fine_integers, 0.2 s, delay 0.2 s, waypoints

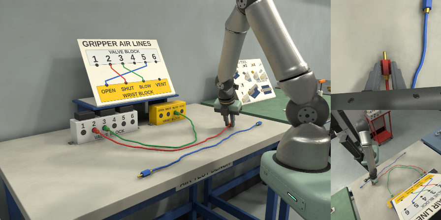R 101 -413 904, -29 -30 -91, -72 69 0, 17. Base. Camera 594 714 1262, -17 -96 -24, -99 17 0
10141,-41271,90410,10733,-25144,2353,1709,0,0,0

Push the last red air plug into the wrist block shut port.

12604,-41700,94410,13478,-23963,2965,6,69,11,-9
